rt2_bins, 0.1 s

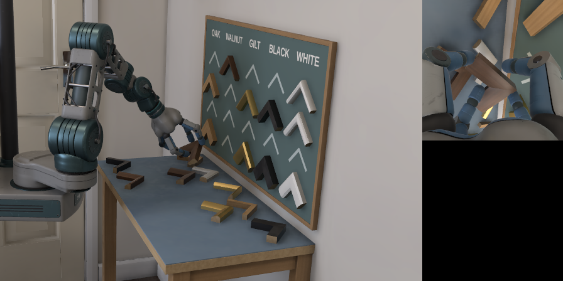R 498 222 103, 64 21 -74, 72 -49 49, 84, tips 0 -51 157, 33 0 154, 0 53 158, -33 0 154. Base. Camera 406 -1628 641, 9 96 -27, 100 -7 5

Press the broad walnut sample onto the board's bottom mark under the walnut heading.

0 134 129 129 134 113 126 144 128 128 128 128 128 128 128 128 128 128 128 128 128 128 128
